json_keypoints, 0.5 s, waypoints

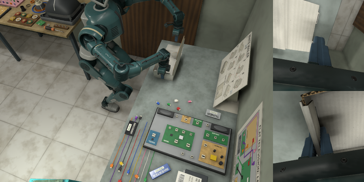R 494 -156 745, 0 0 -100, 2 100 0, 9. L 502 199 774, 0 1 -100, 2 100 1, 0. Base. Camera 705 -1056 1876, -25 52 -81, 94 33 -7
{"right": {"points": [493.6, -156.0, 864.7, 493.8, -170.9, 744.7, 494.4, -142.1, 744.6]}, "left": {"points": [501.7, 197.7, 894.4, 502.0, 208.9, 774.6, 501.6, 188.9, 774.4]}, "base": [0.0, 0.0, 0.000]}

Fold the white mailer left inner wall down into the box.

{"right": {"points": [493.3, -155.7, 856.7, 493.2, -170.5, 736.8, 493.7, -142.4, 736.6]}, "left": {"points": [503.5, 199.9, 890.0, 503.7, 211.1, 770.1, 503.2, 191.1, 769.9]}, "base": [0.1, 0.3, 0.000]}
